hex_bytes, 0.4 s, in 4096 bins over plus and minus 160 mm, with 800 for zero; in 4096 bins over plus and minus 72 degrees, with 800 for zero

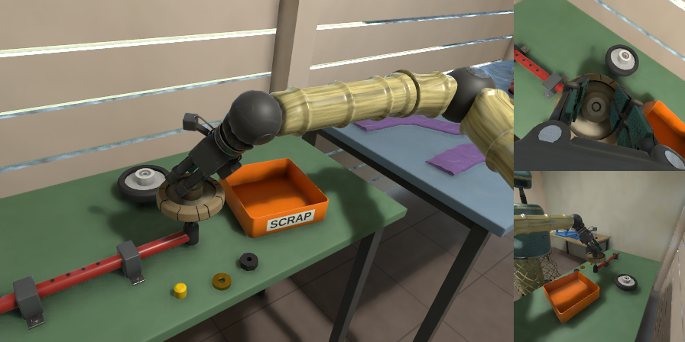R -100 447 647, -53 78 34, 54 1 84, 45. Camera 628, 5 54 84, 100 -9 0

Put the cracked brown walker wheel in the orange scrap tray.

9E881C591800800800AE3
